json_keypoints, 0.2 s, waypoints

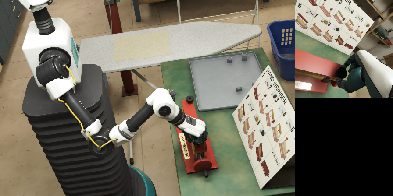R 512 -381 179, -1 0 -100, 98 -22 0, 19, tips 16 24 124, 15 70 125, 6 45 75, -10 41 66, -21 40 60. Base. Camera 405 -1348 1291, -4 75 -66, 99 -7 -14
{"arm": {"points": [512.7, -380.1, 299.3, 493.2, -376.5, 179.4, 531.0, -384.8, 179.2], "thumb": [15.6, 24.1, 123.9], "index": [14.8, 70.4, 125.2], "middle": [6.4, 45.1, 75.3], "ring": [-9.8, 41.0, 66.5], "little": [-21.2, 39.8, 60.0]}, "base": [0.0, 0.0, 0.000]}

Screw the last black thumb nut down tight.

{"arm": {"points": [512.5, -379.7, 299.1, 490.2, -375.4, 179.2, 533.4, -385.0, 179.0], "thumb": [10.6, 20.1, 123.9], "index": [18.8, 74.4, 125.2], "middle": [6.4, 45.1, 74.5], "ring": [-9.8, 41.0, 65.7], "little": [-21.0, 39.9, 60.1]}}
